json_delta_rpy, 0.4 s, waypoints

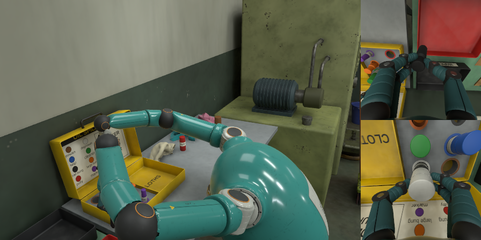R 625 -119 977, 0 1 -100, 38 93 1, 35, tips 0 -26 145, 12 27 147, -12 25 146. L 471 203 1049, 10 -4 -99, 37 93 0, 7, tips 0 12 145, 12 -14 146, -12 -9 147. Base. Camera 86 903 1643, 18 -91 -37, -98 -17 -6

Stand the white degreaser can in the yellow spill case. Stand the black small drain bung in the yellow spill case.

{"right": {"position": {"x": 0.2, "y": -0.1, "z": -20.2}, "grip": 0.16, "thumb": {"thumb_x": 0.0, "thumb_y": 14.8, "thumb_z": -4.8}, "index": {"index_x": 0.0, "index_y": -12.0, "index_z": -3.0}, "middle": {"middle_x": 0.0, "middle_y": -9.9, "middle_z": -2.9}}, "left": {"position": {"x": -0.2, "y": 0.0, "z": 0.2}, "grip": 0.00, "thumb": {"thumb_x": 0.0, "thumb_y": -8.8, "thumb_z": -3.5}, "index": {"index_x": 0.0, "index_y": 12.5, "index_z": -5.7}, "middle": {"middle_x": 0.0, "middle_y": 2.2, "middle_z": -0.6}}, "base": {"forward": 0.1, "left": -0.1, "turn_left": 0.0}}
